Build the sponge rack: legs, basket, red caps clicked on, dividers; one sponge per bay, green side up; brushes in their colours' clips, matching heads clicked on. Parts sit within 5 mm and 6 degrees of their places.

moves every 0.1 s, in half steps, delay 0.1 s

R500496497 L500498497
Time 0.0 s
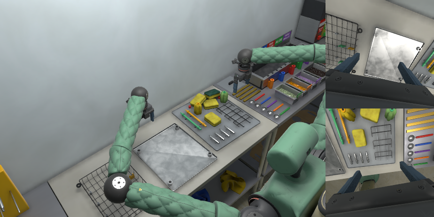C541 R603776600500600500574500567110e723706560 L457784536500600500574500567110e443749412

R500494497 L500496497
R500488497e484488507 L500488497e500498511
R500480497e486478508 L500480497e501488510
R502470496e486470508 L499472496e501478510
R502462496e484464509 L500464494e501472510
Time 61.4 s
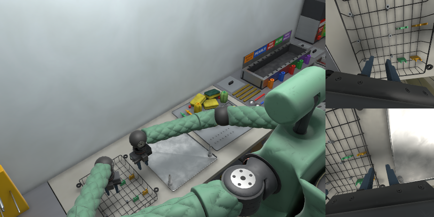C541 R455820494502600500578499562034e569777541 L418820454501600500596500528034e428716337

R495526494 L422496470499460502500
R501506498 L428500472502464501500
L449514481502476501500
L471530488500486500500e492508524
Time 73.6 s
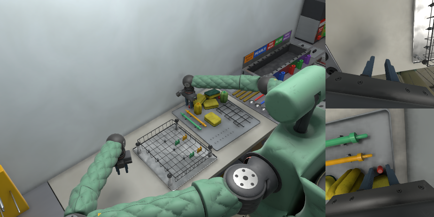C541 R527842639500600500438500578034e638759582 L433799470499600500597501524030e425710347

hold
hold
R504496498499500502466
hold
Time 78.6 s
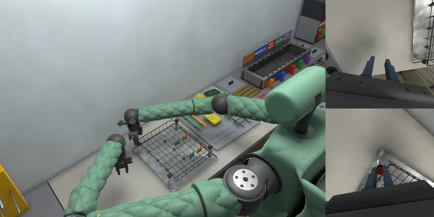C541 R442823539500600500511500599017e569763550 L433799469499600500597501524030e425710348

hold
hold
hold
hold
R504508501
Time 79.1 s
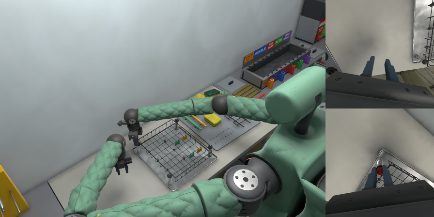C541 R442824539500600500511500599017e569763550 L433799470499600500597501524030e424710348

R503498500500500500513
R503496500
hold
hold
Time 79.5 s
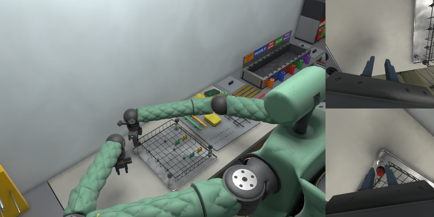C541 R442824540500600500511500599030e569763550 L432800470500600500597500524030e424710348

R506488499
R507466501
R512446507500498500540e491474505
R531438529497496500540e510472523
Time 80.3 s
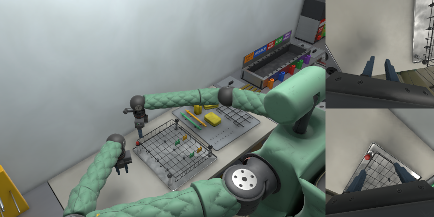C541 R453808551499600498506502600091e579758561 L433799470499600500597501524030e425710348

R571448568496490499500e549478538
R571452568496490499500e550476537
R571456571496490499500e548480533
R578464576496490499500e557484531
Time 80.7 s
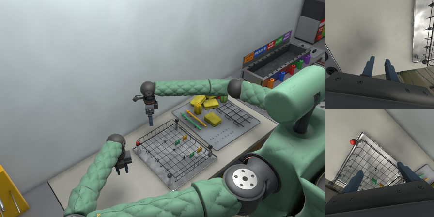C541 R468797566500600495498505600097e593753571 L433799470499600500597501524030e425710347

R577474573494490501500
R580482580494490501500
R578490576496488499500
R579494577497490500500
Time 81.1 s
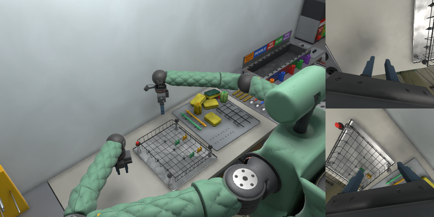C541 R484793582500600491490509599097e609751579 L433799470499600500597501524030e425710347

R578496576497490500500e552490518
R581498578496490499500
R581496578496490499500
R579498577496490502500
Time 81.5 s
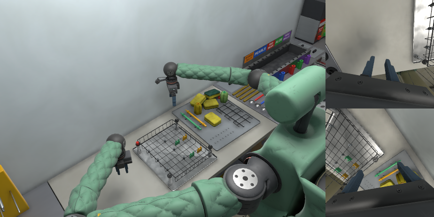C541 R501792599501599488482512598097e624749583 L433799470499600500597501524030e425710347

R578498576496490502500
R579498577496490499500
R579496574496490499500e529486508
R581498578497490500500e532484507
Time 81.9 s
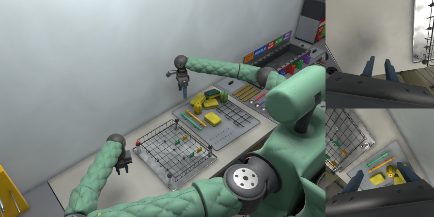C541 R517792616502599485475515596097e636748586 L433799470499600500597501524030e425710347

R581500578497490500500e526488505
R579508574496490499500e519496502
R578514576497490500500e514500501
R575524573496490502500e510502500
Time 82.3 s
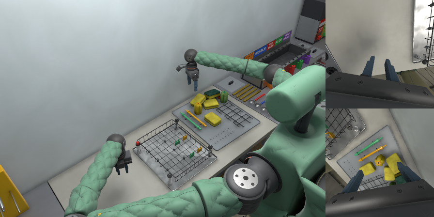C541 R532793631503598482468518593097e646745587 L433799470499600500597501524030e425710347

R575532573496490502500e503504500
R574542571497490500500e496506499
R571546565497490500500
R571550568496490499500
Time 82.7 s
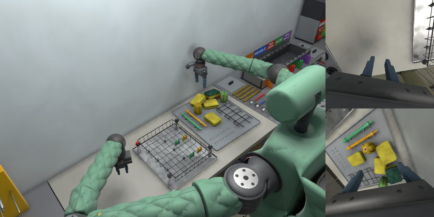C541 R549802648503598479460521590097e652745587 L433799470499600500597501524030e425710347

R571550568496490499500
R570550567497490500500
R566548562499490502500
R549548541500494500500
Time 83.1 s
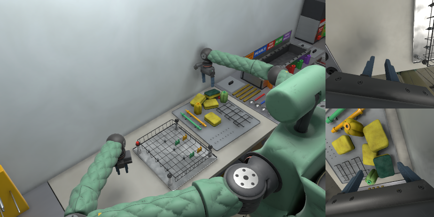C541 R564813663505597476454524585097e652747587 L433799470499600500597501524030e425710347

R531544519500496500500
R515526504
hold
R500496497
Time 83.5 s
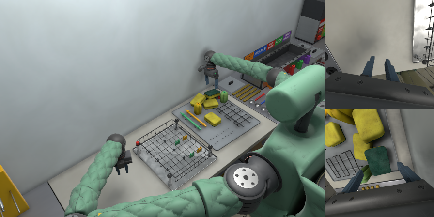C541 R569821668506597475451524584097e650750586 L433799470499600500597501524030e425710347

hold
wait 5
R501496498
hold
hold
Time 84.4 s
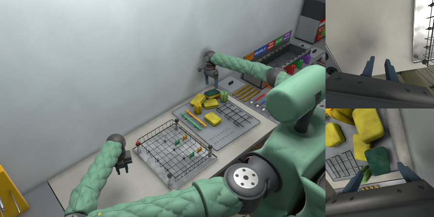C541 R569821667506597476451524584097e650750586 L433799470499600500597501524030e425710347

hold
R504524488499496502500e471508498
R506548479498492503500
R506556479498494503500
R505548484
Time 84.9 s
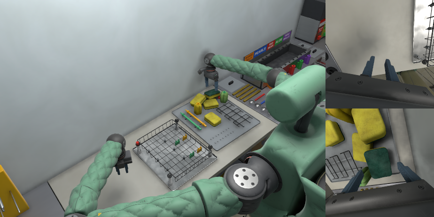C541 R569826665506597475449524582097e651751586 L433799470499600500597501524030e425710347

R504542485
R503536487
R503522490
hold
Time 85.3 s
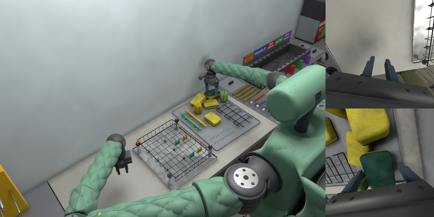C541 R570836663505597475448524582097e651756584 L433799470499600500597501524030e425710347

R503496500
R503498500499500502462
hold
hold
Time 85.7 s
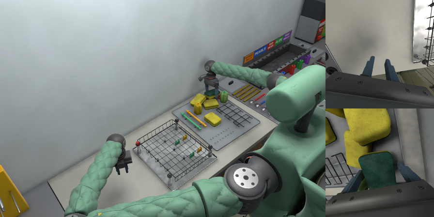C541 R570837662505597474448524582097e651757584 L433799470499600500597501524030e425710347

hold
hold
hold
hold
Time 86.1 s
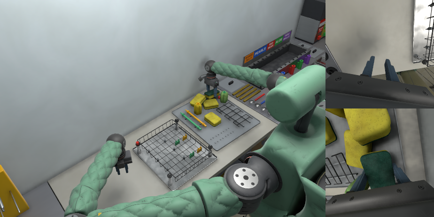C541 R570837662505596474448524582064e651757584 L433799470499600500597501524030e425710347

R502496497500500500496
hold
hold
hold
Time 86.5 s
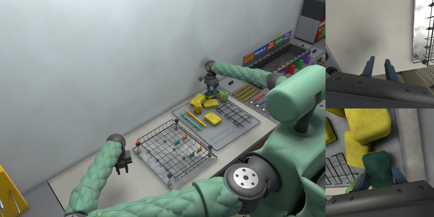C541 R570837662505596474448525582058e651757584 L433799470499600500597501524030e425710347

R503484500
hold
R501490498
hold
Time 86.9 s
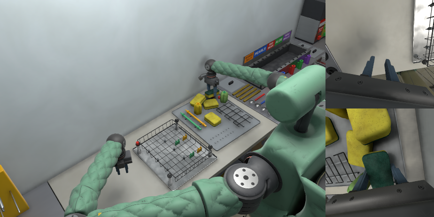C541 R570835662505596474448525582058e652756584 L433799470499600500597501524030e425710347

R504496498
hold
R503488500
R501466498502500501500
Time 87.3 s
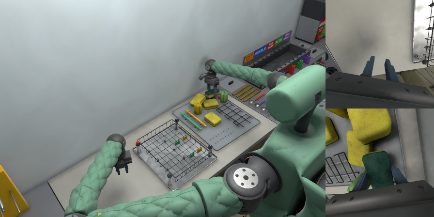C541 R570835662505596474448525582058e652756584 L433799470499600500597501524030e425710347

R501438498504500501500
R501418498504498501500
R501414486506498502500
R498422458509500502500
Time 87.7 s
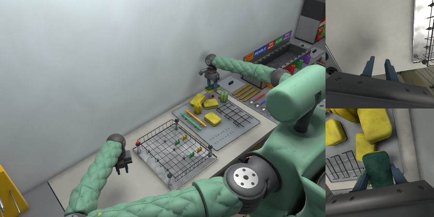C541 R570822662504597477447522582057e656752585 L433799470499600500597501524030e425710347

R497442429509502502500e551488499
R493468405509500502500e552498495
R494490394506500502500e547508491
R492500390506500502500
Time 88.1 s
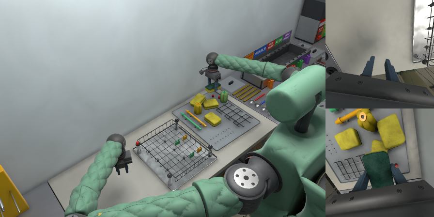C541 R568812646503599484447515583057e671749585 L433799470499600500597501524030e425710347

R491500391506500502500
R491500389506500502500
R492504390509500502500
R491512391509500502500
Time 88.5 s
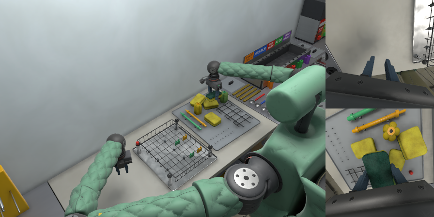C541 R566812623502599490447510584057e683750582 L433799470499600500597501524030e425710347

R492530403509500502500
R493560421509500502500
R498576448509500502500e493532489
R498574473506500502500e489530491
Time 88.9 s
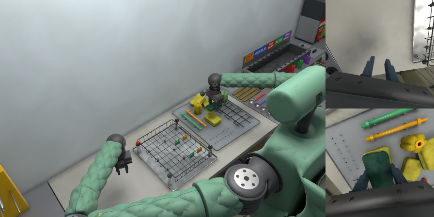C541 R565822604501600498447503585057e688755579 L433799470499600500597501524030e425710347

R500558490e487524495
R502542497502500501500
R503524500
R503508500
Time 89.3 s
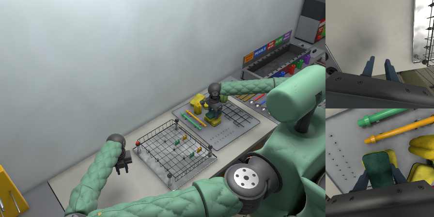C541 R564833602500600500447500585057e687759578 L433799470499600500597501524030e425710347

hold
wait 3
R503498502
hold
hold
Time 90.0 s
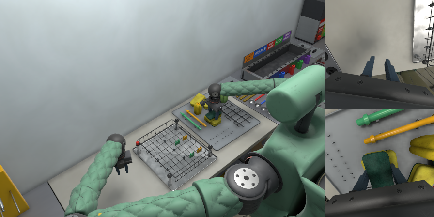C541 R564834602500600500447500585057e687760577 L433799470499600500597501524030e425710347

hold
R503498500500500500539
hold
hold
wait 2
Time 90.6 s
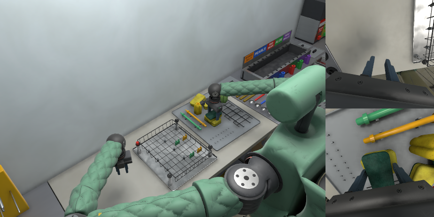C541 R564834603500600500447500585083e687759577 L433799470499600500597501524030e425710347

hold
R503488500
R503466500
R504448508
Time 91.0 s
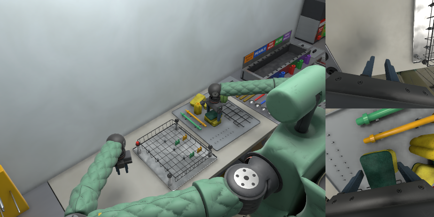C541 R564834603500600500447500585096e688759577 L433799470499600500597501524030e425710347

R506446528500502500500
R511460551500504500460
R514480577500506500460
R516494594500506500460
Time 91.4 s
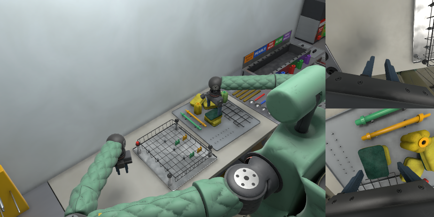C541 R565824609500600500448500585096e688755579 L433799470499600500597501524030e425710347

R517500599500506500460
R519502599500508500460
R521502597500508500473e463496512
R519500599502508501500
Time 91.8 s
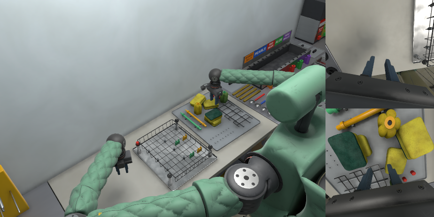C541 R569824630500600499452501588032e685754580 L433799470499600500597501524030e425710347

R517498599502506501500
R517502595501506498500
R518502598501508498500
R514510582502506501500
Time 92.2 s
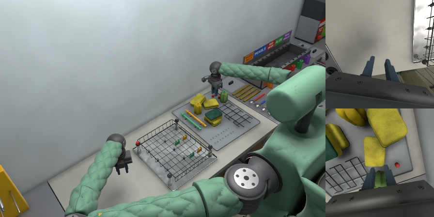C541 R572825651500600499457501590026e678753582 L433799470499600500597501524030e425710347

R510526549502504501500
R506532518
R503518502
R501502498
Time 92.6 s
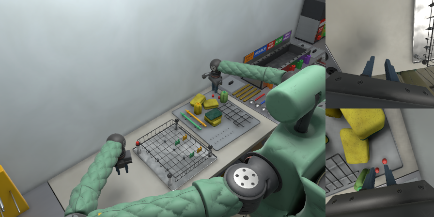C541 R574830663500600499460501592026e671755583 L433799470499600500597501524030e425710347

hold
hold
hold
hold
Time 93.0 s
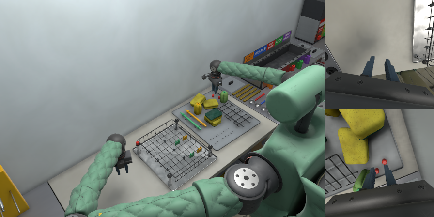C541 R574830663500600499460501592026e671755583 L433799470499600500597501524030e425710347

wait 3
R502496497
hold
R502498497
hold
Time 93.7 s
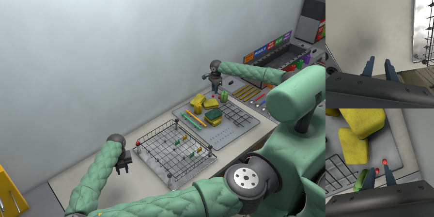C541 R574830663500600499460501592026e672755583 L433799470499600500597501524030e425710347

hold
R497516510500500500508
R494536521
R494542518503500500500
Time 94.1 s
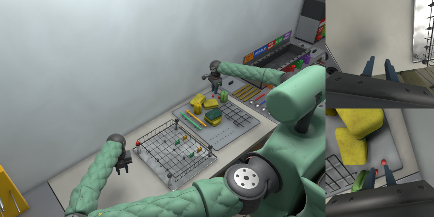C541 R574833664500600499460501592026e670756583 L433799470499600500597501524030e425710347

R496538512e456514498
R499532504
R500526500
R503516500
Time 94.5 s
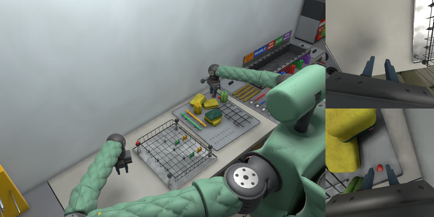C541 R573842667500600500460500592034e665758582 L433799470499600500597501524030e425710347

R503502500
hold
R501498498500500500466
R501498498
hold
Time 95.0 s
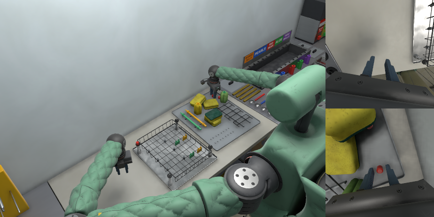C541 R573843667500600501460500592034e664760582 L433799470499600500597501524030e425710347

hold
hold
hold
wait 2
R501470493
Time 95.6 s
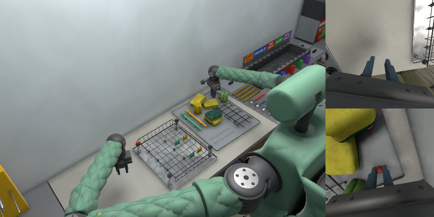C541 R573843667500600501460500592017e664760582 L433799470499600500597501524030e425710347

R495444484500502500500
R485434458500504500500
R470442428499506502500
R463446410499508502500e510492503
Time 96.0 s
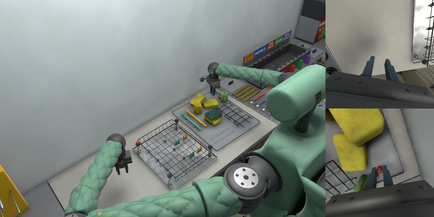C541 R570833660500600501462499592017e668757582 L433799470499600500597501524030e425710347

R461448406498508499500
R460446405498508499500
R460448405499508502500
R460452405499508502500
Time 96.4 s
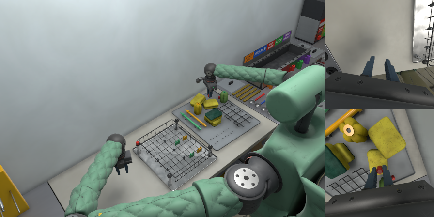C541 R561822641500600501467499595017e674754583 L433799470499600500597501524030e425710347

R458454401497508500500
R456460400498508499500e475502503
R456468400500508500500e472504503
R458480398500508500500e469512501
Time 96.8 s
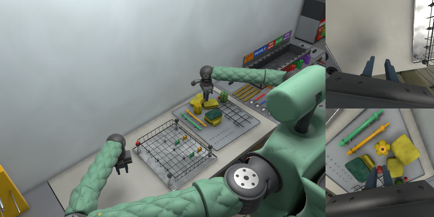C541 R552813620500600501473499596017e674754583 L433799470499600500597501524030e425710347

R457488396497508500500
R456494397497508500500
R456496397499508502500
R457498396500508500500
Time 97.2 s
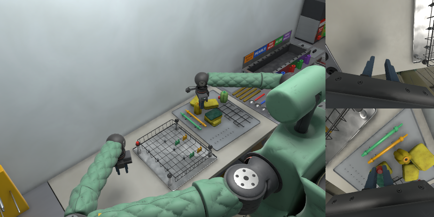C541 R542811598500600500479500598017e669757582 L433799470499600500597501524030e425710347

R459498397500508500500
R457498396500508500500e442522496
R457498396499508502500
R457498396499508502500
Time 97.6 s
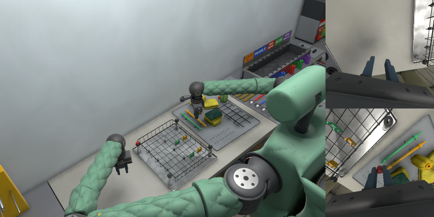C541 R534812579500600501484499599017e660762581 L433799470499600500597501524030e425710347

R457500396498508499500
R457498396500508500500
R457498396500508500500
R456498394499508502500
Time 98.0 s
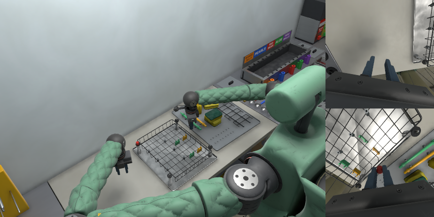C541 R523812554500600501491499600017e648768579 L432799470499600500597501524030e425710347

R458496398499508502500
R459498400500508500500e419524477
R457500398500508500500e417522473
R457500396500508500500
